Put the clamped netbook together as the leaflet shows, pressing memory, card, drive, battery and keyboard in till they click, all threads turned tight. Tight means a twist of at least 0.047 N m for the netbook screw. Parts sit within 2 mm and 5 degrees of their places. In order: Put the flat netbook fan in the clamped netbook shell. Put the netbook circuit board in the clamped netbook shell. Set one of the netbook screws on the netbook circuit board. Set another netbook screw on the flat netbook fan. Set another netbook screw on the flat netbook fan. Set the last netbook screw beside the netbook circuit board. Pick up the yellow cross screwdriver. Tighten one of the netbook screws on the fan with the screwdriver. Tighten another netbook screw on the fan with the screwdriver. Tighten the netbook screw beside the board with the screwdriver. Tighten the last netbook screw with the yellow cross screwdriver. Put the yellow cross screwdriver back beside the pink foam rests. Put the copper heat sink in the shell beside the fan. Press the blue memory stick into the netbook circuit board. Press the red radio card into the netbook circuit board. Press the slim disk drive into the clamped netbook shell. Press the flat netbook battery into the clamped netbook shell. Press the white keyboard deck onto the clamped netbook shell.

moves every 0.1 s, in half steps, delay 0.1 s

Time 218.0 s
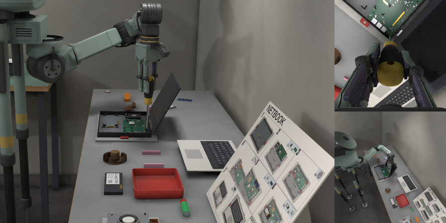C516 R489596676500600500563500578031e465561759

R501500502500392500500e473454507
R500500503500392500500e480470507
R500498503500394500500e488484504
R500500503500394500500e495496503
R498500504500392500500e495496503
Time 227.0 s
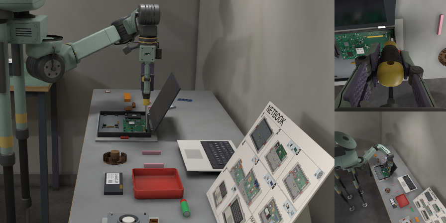C516 R488597676501600499491499400031e463559760

R501506504501610502500e501506502
R500506503503610500500e500502503
R500506503503608500500e503504498
R500506503503610500500e500500500
R501506502503606500500e497494500
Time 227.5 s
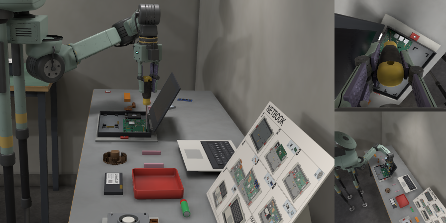C516 R488597677500600499412500453031e464561760

R502506503503608500500e500498500
R502506503503610500500e500500500
R503506500503608500500e503504500
R503506500503608500500e502500499
R503506500503608500500e503502498
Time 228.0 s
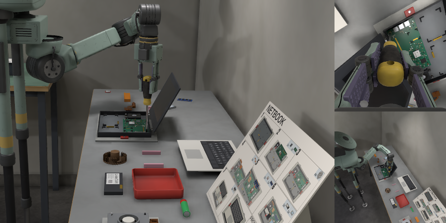C516 R489597677500600499412501548031e463561760

R501506502502606499500e500500500
R501506502502608499500e502502499
R503506498503610500500e499492498
R503504498503610500500e504500495
R500504500502610499500e499496498
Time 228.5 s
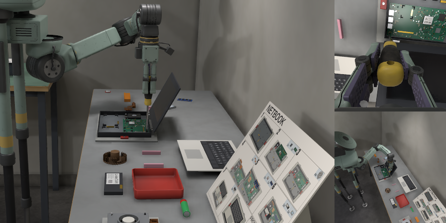C516 R489597676500600499490501599031e464561760

R501504502500610500500e503506498
R501504502500608500500e503506498
R502504496503606500500e505502494
R499504498502600499500
R497504500502564499500e509518496
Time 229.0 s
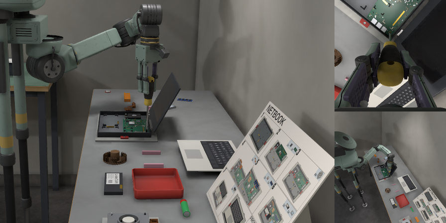C516 R490597676500600500577500564031e464561759

R498504501500526500500
hold
hold
R501498502
R503494500501494502500
R503492500501458502500e492476499
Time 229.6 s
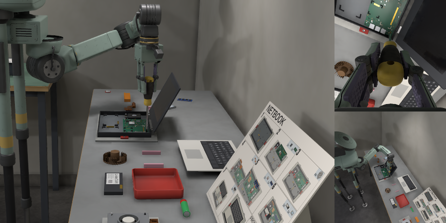C516 R489597676500600499588500548031e466564759

R498496501502418499500e481460504
R500498503500398500500e474454509
R501500502500392500500
R501498502500392500500
R500500503500394500500e488482504
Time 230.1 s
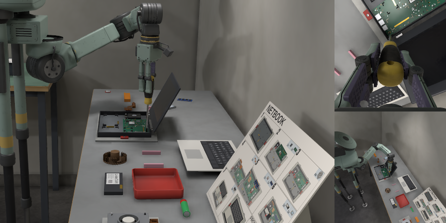C516 R490596676500600500536500593031e461555760

R498500501500394500500
R500500503500394500500e495496503
R498498504500392500500e501506504
R497500502500394500500e500502503
R497500502500392500500e501504502
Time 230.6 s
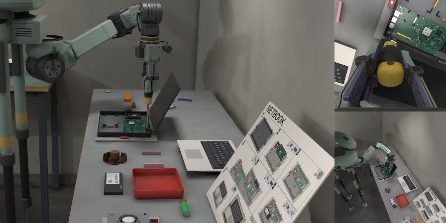C516 R489596677500600500443500582031e459552760

R497500500500392500500e500502500
R497500500500394500500e500502500
R497498500500394500500e502502499
R497498500500394500500e500498500
R499500498500394500500e499496498
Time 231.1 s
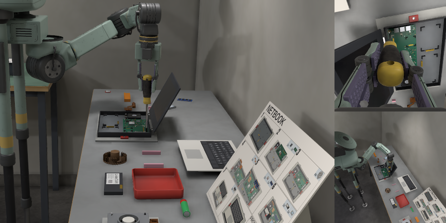C516 R489596677500600500400500498031e459552761

R499500498500394500500e496492498
R498500497500392500500e502502499
R500498500498392501500e502500499
R502500499498392501500e502502499
R500500497500394500500e503502498
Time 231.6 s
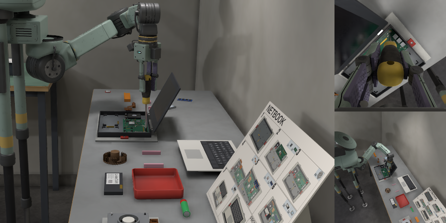C516 R488596677500600500446500416031e459552761

R499500496500392500500e502498496
R500500497500394500500e503502498
R500500497500400500500
R500504497500438500500
R500506500500476500500
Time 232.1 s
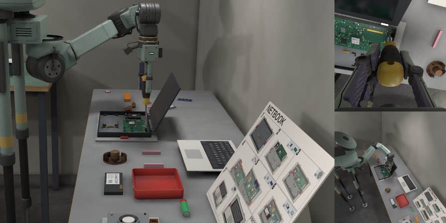C516 R488596676500600500538500407031e459551760

R500508503
R502508503500506503500
R500508503501542502500
R497508500503584500500
R498508501503604500500e520536498
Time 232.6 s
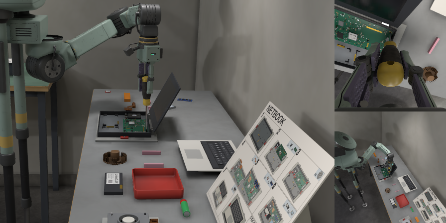C516 R489597676500600499537499407031e459552761

R501508504501608502500e516534498
R501508504501610502500e519540499
R500508503503608500500e509518499
R500506503503610500500e506512498
R500506503503610500500e500500500
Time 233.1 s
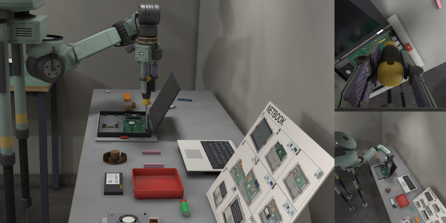C516 R488597676500600499445499417031e463560760

R500506503503606500500e500500500
R501506502503608500500e498496501
R502506503503610500500e503504498
R505506504501608502500e502500499
R503506500503606500500e503504498
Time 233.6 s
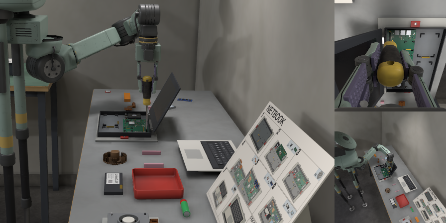C516 R489597677501600499400501501031e463561761

R503506500503610500500e500498497
R501506502502610499500e503504498
R501506502502610499500e502500499
R501506502502610499500e497492500
R503506498503606500500e501496494
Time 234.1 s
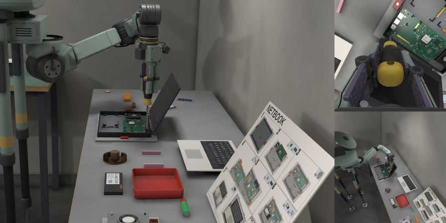C516 R489597677500600499445501583031e464561760

R503506498503606500500e503496493
R503506498503608500500e505502494
R499506498502610499500e502500499
R499506498502608499500e503504498
R500506500500610500500e511520495
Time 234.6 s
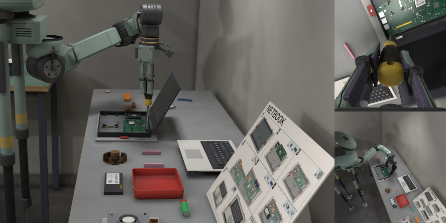C516 R490597676500600499538501593031e464561760

R502506499501600502500
R500506500500564500500
Re503508498
R497506500502506499500
hold
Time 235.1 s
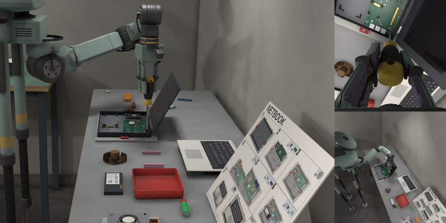C516 R489597676500600499587500548031e466566759

hold
R500500500
R503496500501494502500
R503494500501458502500e491476501
R500496503500418500500e480460507
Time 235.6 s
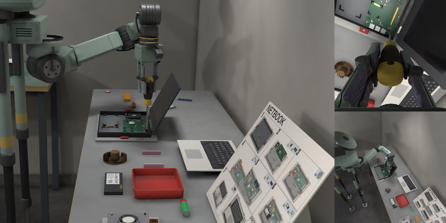C516 R489597676500600500587500549031e466565758

R501498504500398500500e474454509
R501498502500394500500
R501498502500392500500e474452504
R500500503500392500500e482468503
R500500503500396500500e490484503
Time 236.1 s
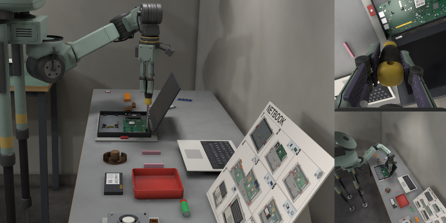C516 R490597676500600500517500599031e460554760

R500500503500396500500e497496502
R498498504500392500500e496494501
R497500502500394500500e501504502
R496500501500394500500e500502500
R497500500500396500500e502502499
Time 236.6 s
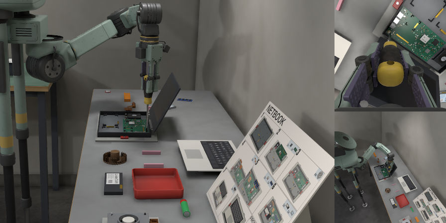C516 R489597677500600500428500569031e459552761

R497500500500394500500e502504499
R497500500500392500500e499498498
R500500497501392502500e499496498
R500500497501400502500e499494498
R499504498500438500500
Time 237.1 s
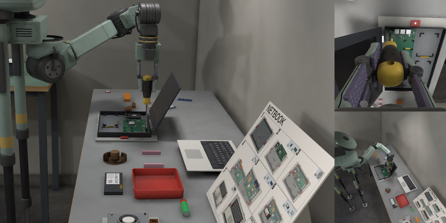C516 R489597677500600500402500478031e459552761

R497508500
R500510500
R500512500
hold
hold
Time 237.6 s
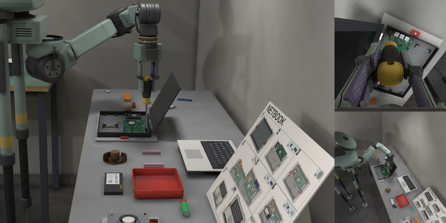C516 R488597677500600500412501452031e458551760

R501512502498528501500
R504512502500554503500
R506512501500566503500e518534502
R500512500500566500500
R498512501499566498500
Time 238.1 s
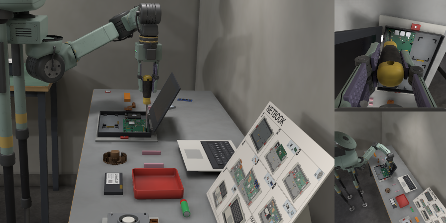C516 R489597677500600500402500481031e461555760

R503512500500568500500
R506512501500568503500e512526499
R503512500500570500500e497500502
R500512500499568498500e497500502
R503512498500568500500e504512502
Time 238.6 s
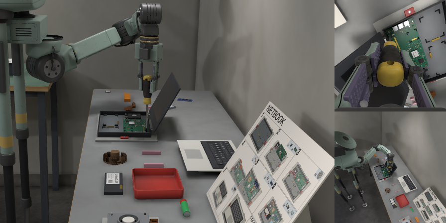C516 R489597677500600500408500540031e463560760

R503512498500568500500e500500500
R503512498500568500500e500502503
R502512499499568498500e502512503
R506512498498568501500e498502504
R506512498498568501500e498500504
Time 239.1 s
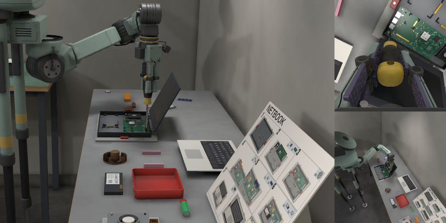C516 R489597677500600501447499585031e464560759

R503512500497568500500e505518504
R499512498498570497500e502512503
R499512496499568498500e498500504
R499512496499568498500e503508500
R504512495498568501500e501508504
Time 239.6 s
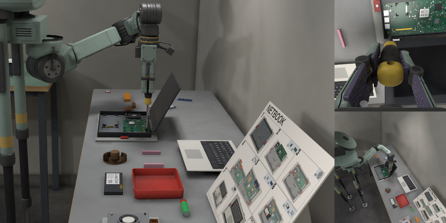C516 R489597677500600501505499600031e464560759

R504512499497568502500e496502505
R500512497497568500500e502512506
R500512497497568500500e510528503
R501512494498568501500e513532501
R503512498497568502500e503516505
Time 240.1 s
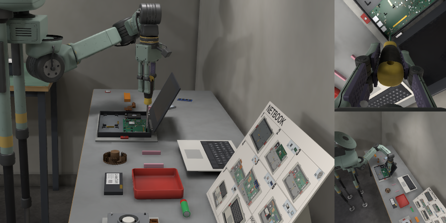C516 R489597676500600501560499580031e465561759

R500512500496566501500e496502508
R498512497497542500500e496502508
Re500506503
R500512497498506501500
hold
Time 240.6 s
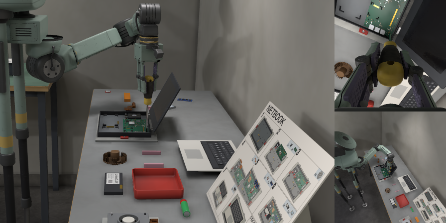C516 R489597676501600501587499549031e465561758

hold
R500500497
R500490497
R499488498
R499492498500492500500
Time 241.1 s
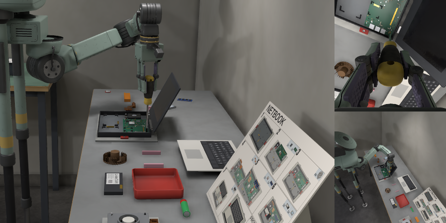C516 R490596676500600500588500547031e465562758

R500498500500456500500e488476504
R501500502500418500500e477460509
R501500502500398500500e471452508
R500500500500394500500
R501500502500392500500e486480505
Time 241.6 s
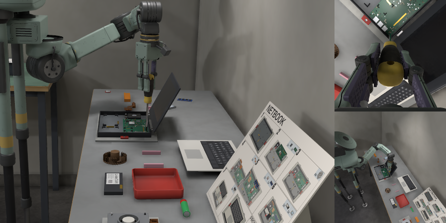C516 R489595676500600500555500584031e461554759

R498498504499394498500e493494505
R498500501500396500500e498500504
R498500501500394500500e503504500
R498500501500394500500e498498501
R498500501500392500500e497496500
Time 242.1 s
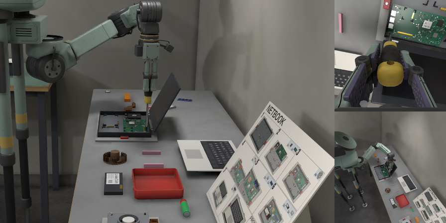C516 R489595676500600500460500592031e460552760

R497500500500394500500e494492499
R497500500500396500500e502502499
R497500500500392500500e500500500
R499500498500392500500e502502499
R499500498500394500500e503504500
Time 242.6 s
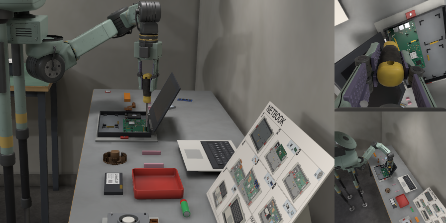C516 R489595676500600500402500518031e459551760

R500498500498400501500e500500500
R500500503498438501500
R500500500500476500500
hold
hold
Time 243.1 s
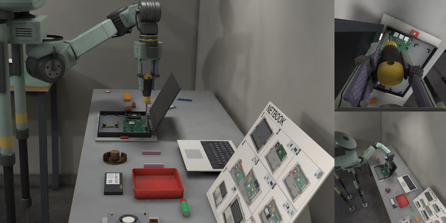C516 R488595676500600500412500452031e459551760

R500506500
R498510501
R500512500
R500508500
R500506500
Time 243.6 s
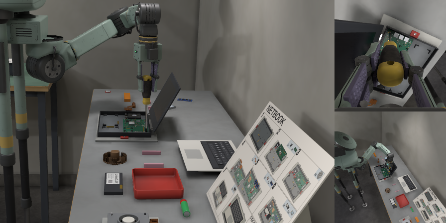C516 R488597676500600500412500453031e459551760

R500506500
hold
hold
R503506500500524503500
R502506499501550502500
R500506500500560500500e516530498
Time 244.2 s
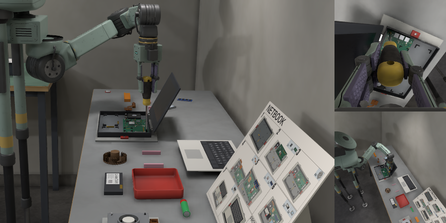C516 R489597676500600500409500458031e460553760

R500506500500562500500
R502506503498562501500e513530501
R502506503498562501500
R501506502498562501500e510522500
R500506500500564500500e499496498
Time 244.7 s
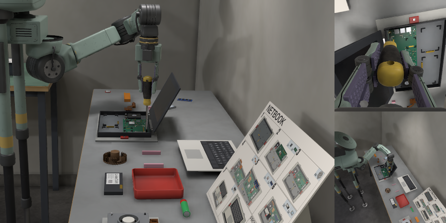C516 R489597676500600500401500513031e463560760

R500506500500564500500e499496498
R500506500500562500500
R503506498501562502500e505506497
R503506498501562502500e497492500
R499506498500562500500
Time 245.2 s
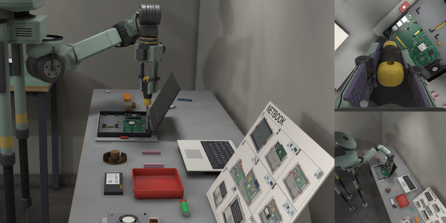C516 R489597676500600500423500564031e464561759

R499506498500564500500e506514501
R501506502498564501500e497496502
R501506502498564501500e495496503
R499506498500564500500
R499506498500564500500e505508497
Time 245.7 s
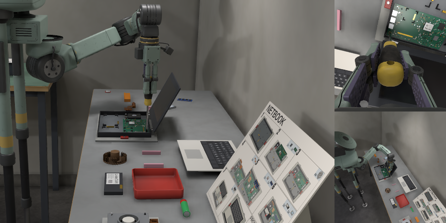C516 R489597676500600500470500595031e464560760

R504506499500564503500e498496501
R501506502498562501500
R499506498500562500500e498498501
R499506498500564500500e494488499
R499504498500562500500
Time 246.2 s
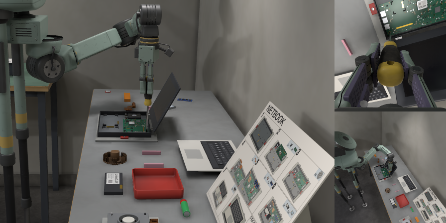C516 R489597676500600500526500597031e464561759

R499504498500562500500e510520497
R500504497501562502500
R502504499500562503500e504508499
R500504500498564501500e495494503
R499504498500558500500
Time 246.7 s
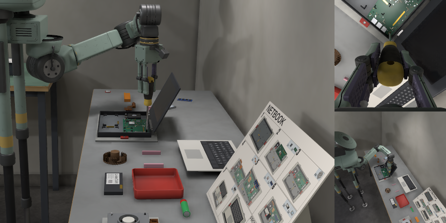C516 R489597676500600500574500568031e466563759

R499504498500536500500
hold
R501504502498504501500
hold
hold
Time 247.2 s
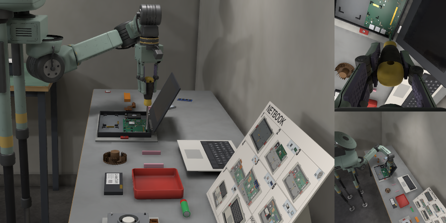C516 R489597676500600500589500545031e466564759

R500498500
R500494500500494500500e496488498
R500492500500456500500e487470502
R498496501500418500500e481460504
R498498501500398500500e476456505
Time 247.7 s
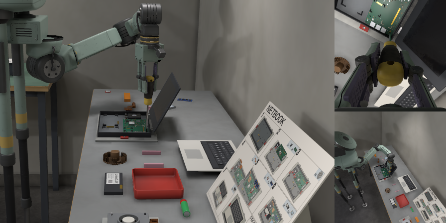C516 R489596676500600500578500563031e465561759

R500500500500396500500e475454503
R500498500500392500500e484470502
R500498500500394500500e491486501
R500500503500396500500e496496501
R500500503500396500500e494494502
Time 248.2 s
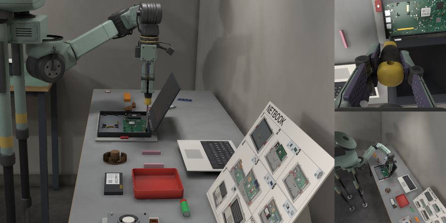C516 R489596676500600500492500600031e460552760

R498500501500394500500e501504502
R498500501500392500500e501502502
R497500500500392500500e501502502
R497500500500392500500e503504500
R497500500500394500500e500500500
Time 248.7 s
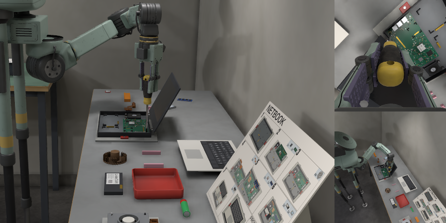C516 R489596676500600500413500549031e459552760

R497500500500392500500e502504499
R499498498500394500500
R501500502498400501500e502502499
R501502502498438501500e507512500
R499508498500476500500
